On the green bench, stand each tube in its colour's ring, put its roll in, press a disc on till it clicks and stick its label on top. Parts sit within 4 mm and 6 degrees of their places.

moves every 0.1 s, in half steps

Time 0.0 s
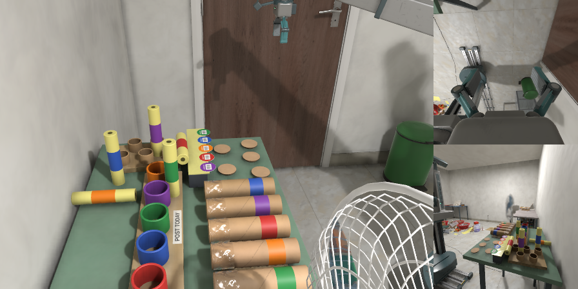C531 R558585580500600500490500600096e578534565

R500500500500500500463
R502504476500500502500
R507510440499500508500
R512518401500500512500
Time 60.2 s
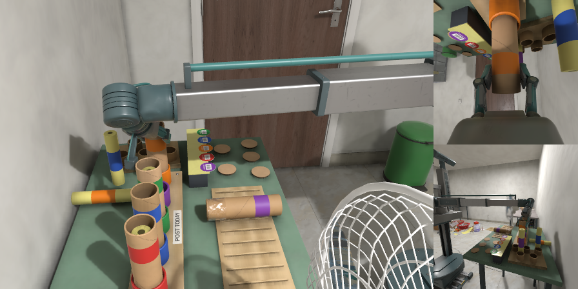C531 R460612442511570570401500516051e478572406

hold
hold
hold
R500492498
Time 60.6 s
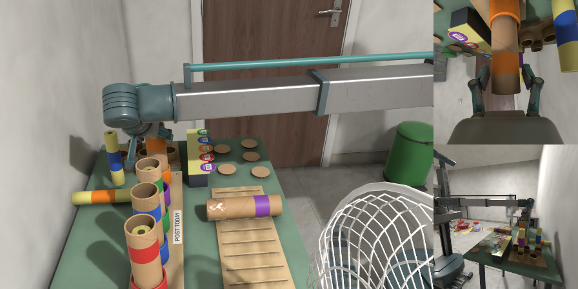C531 R460612442512570570401500516064e478572406

R498462489
R496428479498502502500
R497414471495512507500
R501420470491524515482
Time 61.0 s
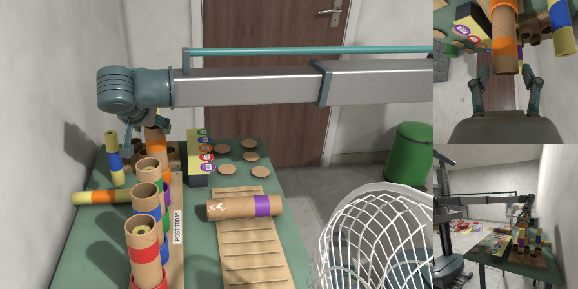C531 R459602438512572569402498519064e477564404

R506438469488534520500
R508448467485540524500
R509456463483540525500
R510460459483542525500
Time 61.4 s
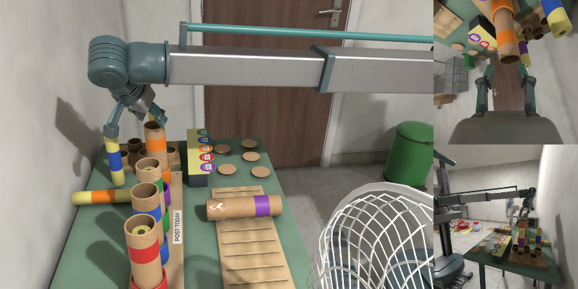C531 R460593433516579559409488540046e476552404

R507474452483540525500
R503490450485542526500
R496514455485540526500
R490534466483542525500
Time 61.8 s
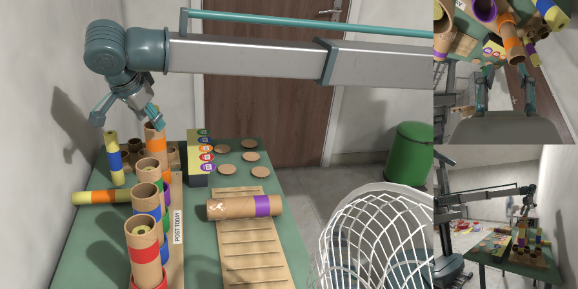C531 R461592425516586549423480561046e476546403

R486548477483540525500
R484554487483542525500
R483556491483540525500
R483558495483540525500
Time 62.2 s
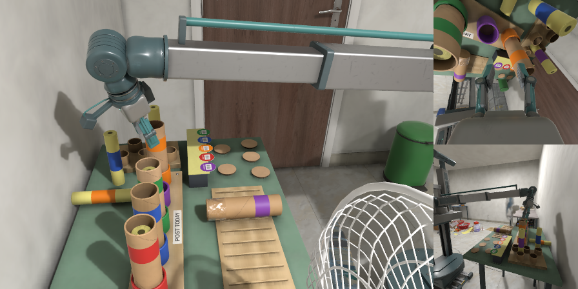C531 R458601423513592536443477579046e475550406

R482558497483540525500
R482558499483540525500
R481558503483542525500
R481556505483542525500
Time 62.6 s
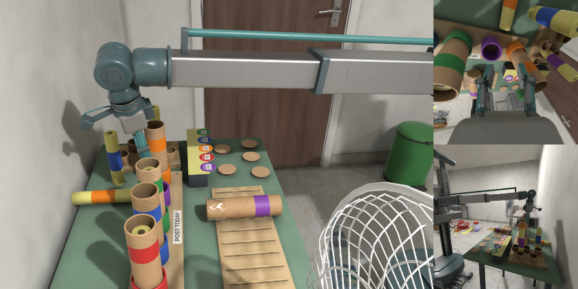C531 R455610422507596525466479591046e476556411

R481556505483542525500
R479558504485538524500
R475574506489530518500
R470588511492520513500
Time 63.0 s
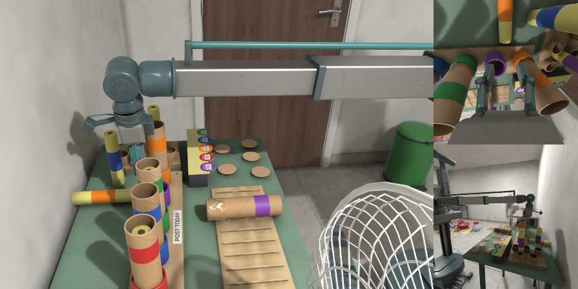C531 R452621423500599517488483598046e477564417

R469592513
R474582511
R484554507
R491528502
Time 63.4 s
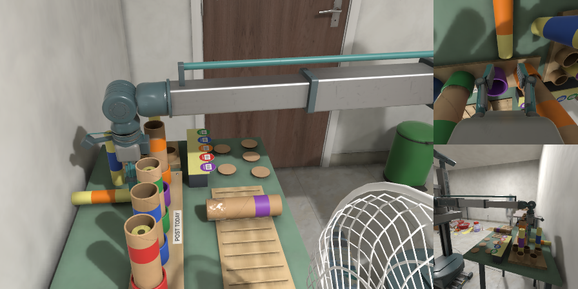C531 R448633425498599515491485598046e474576419

R498510502
hold
hold
R493522503
R487542506
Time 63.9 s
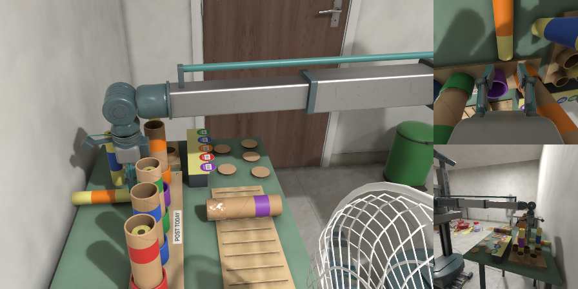C531 R447634425498599515491485598046e473577420

R482556507
R482554507
R487544506
R491534504
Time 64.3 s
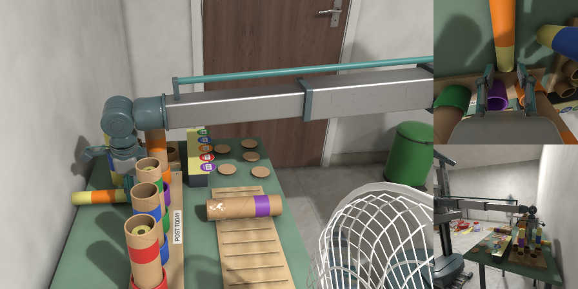C531 R445643426498599515491485598046e471585421

R493520503
hold
hold
R500500500500500500483
hold
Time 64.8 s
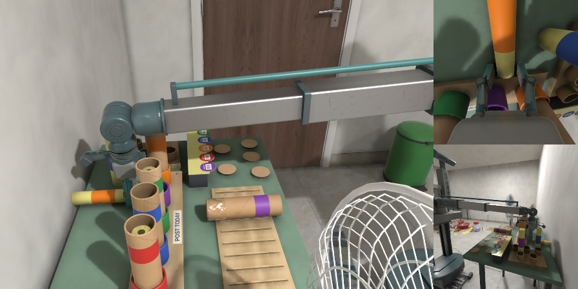C531 R444645427498599515491485598046e470588421

hold
hold
hold
hold
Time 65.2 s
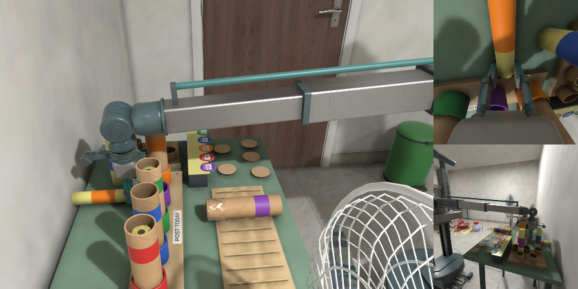C531 R444645427498599515491485598032e470588421

hold
hold
R504466501
R510432500502498500500
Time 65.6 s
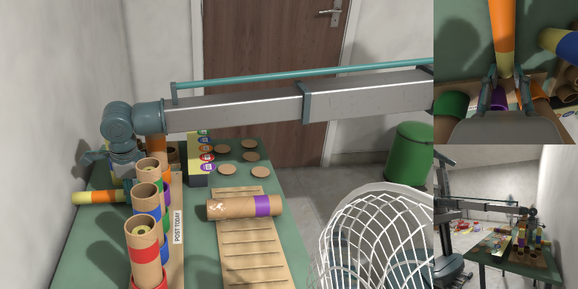C531 R444645427498599515491485598031e470587421

R514402503506494499500
R516396503511490494500
R513410504518482489500
R509424506525476484500
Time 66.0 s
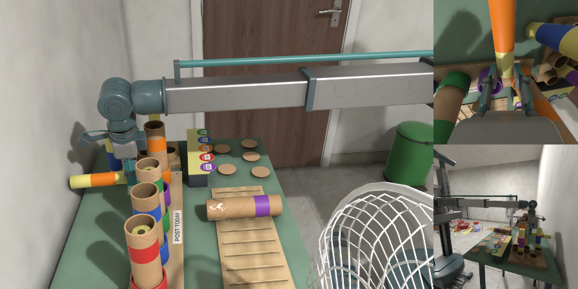C531 R446629427499598520485480597031e471573419

R509434506532472481500
R507436507534470482500
R507438507534470482500
R509438508534468482500
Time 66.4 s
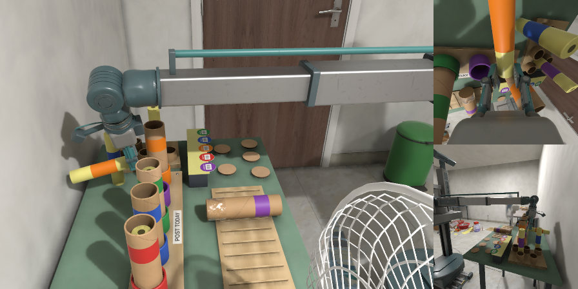C531 R447618428504593538467466588031e470566411

R509438508534468480500
R509438508534468480500
R507436505534470480500
R507438505534470482500
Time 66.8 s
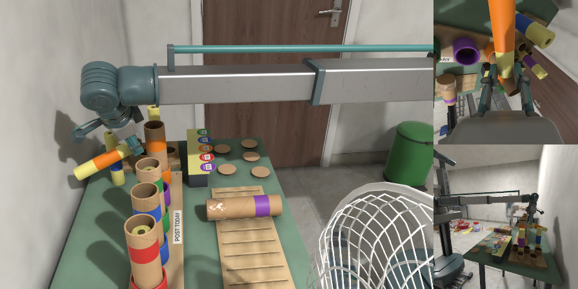C531 R449608429505583555448455573031e470562403

R507438507534470482500
R506438509534468482500
R507438507534468482500
R507438507534468482500
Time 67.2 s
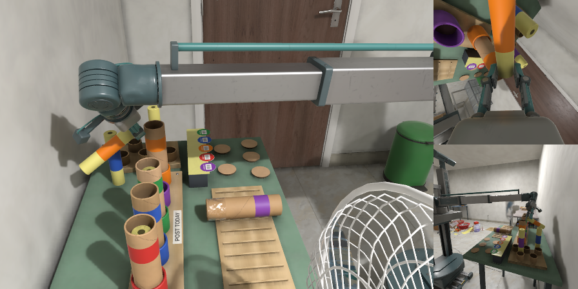C531 R450598431502571571432449553031e473559396

R509438508534470482500
R508438510534470480500
R509436508534470480500
R509436508534468482500
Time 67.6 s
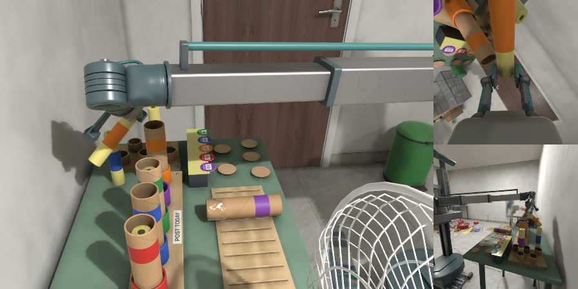C531 R451588432496556583419449530031e478558391

R509436508534468482500
R509438508534468482500
R510438510534470482500
R511438508534470482500
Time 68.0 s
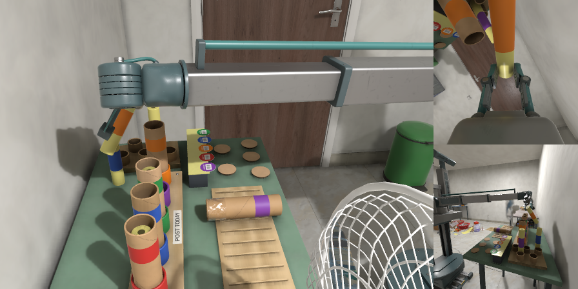C531 R453577433485541590411455506031e485556389

R510438510534468482500
R511438508534468482500
R512440510534468482500
R514440511534470482500
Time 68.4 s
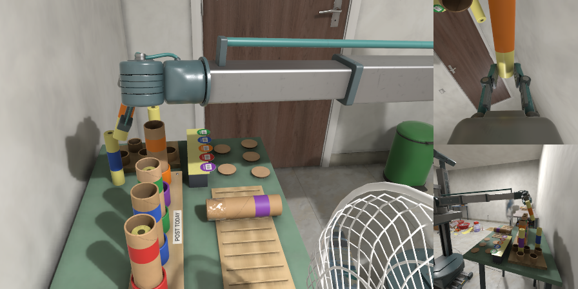C531 R454567435472526593408465482031e494555389

R518442513534470480500
R520446514534468480500
R525462519534468482500
R529484522534468482500
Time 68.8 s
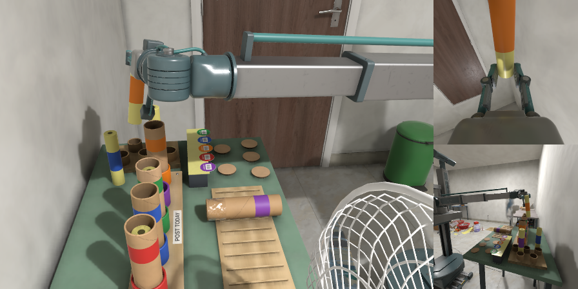C531 R457558437458512590410481460031e505554393

R527512519534470482500
R518532511532470481500
R509532506523478488500
hold
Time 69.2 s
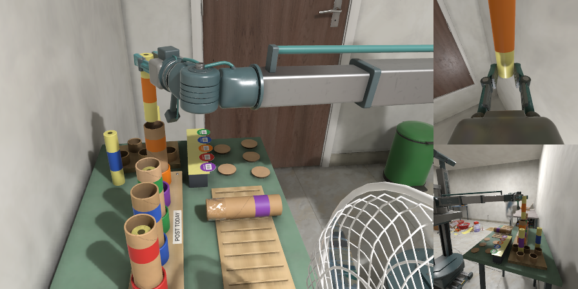C531 R461561440444501583417498444031e517562399

hold
R500502500
hold
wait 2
R500536500
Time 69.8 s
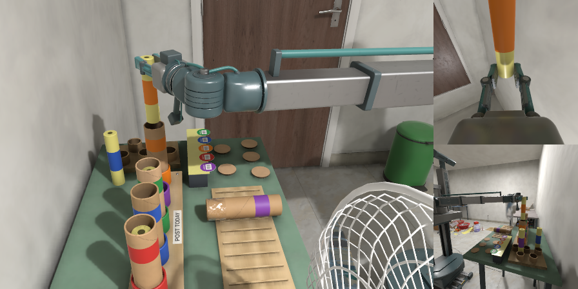C531 R461562440443500582418499443031e518564400

R500572500
R500604500
R500612500
R502612500
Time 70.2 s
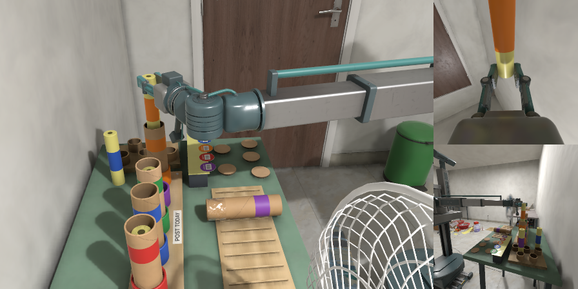C531 R461576440443500582418499443031e518576400

R502610500
R500602500
R500590500
R500572500
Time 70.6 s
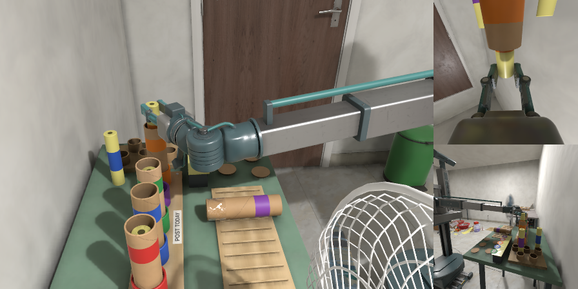C531 R461593440443500582418499443031e518591400

R500552500500500500511
R500532500
hold
hold
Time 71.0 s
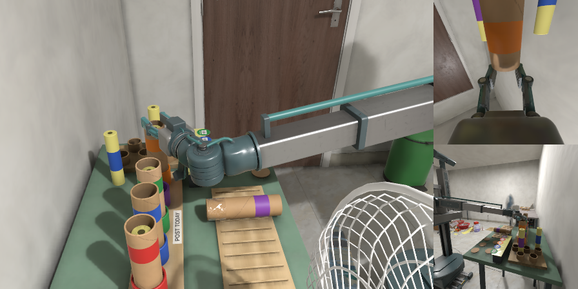C531 R461600440443500582418499443042e518597400

hold
hold
R509484498491502502500
R520472493482506507517
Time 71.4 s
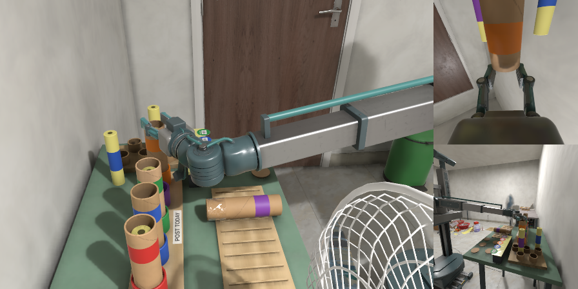C531 R461600440443500582418499443042e518596400

R534472490471508513500
R545484488464510518500
R549500487460510519500
R552508485458512521500
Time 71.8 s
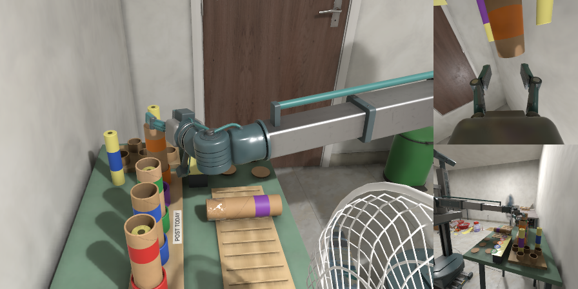C531 R467596438446511584416482449059e522588398

R554510483456512520500
R554514483456512520500
R552514485456512520500
R552516485458512521500
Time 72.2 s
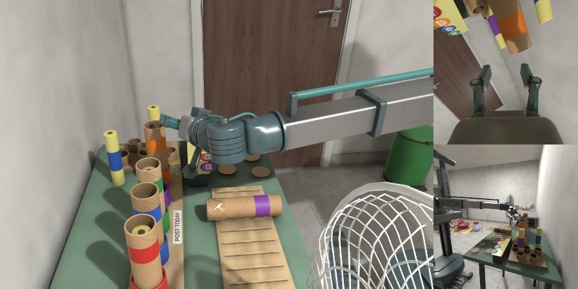C531 R476598436450526583417461461059e529583396

R550516485458512521500
R552516485458512519500
R552516485456512518500
R552516485456510518500
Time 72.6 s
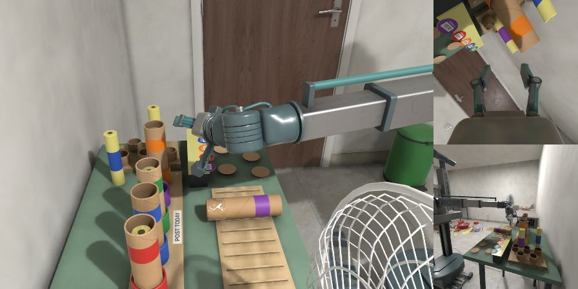C531 R484601433451540578420444478059e536578397

R550516483456510520500
R550518483458512521500
R550518483458512521500
R550520483458512521500
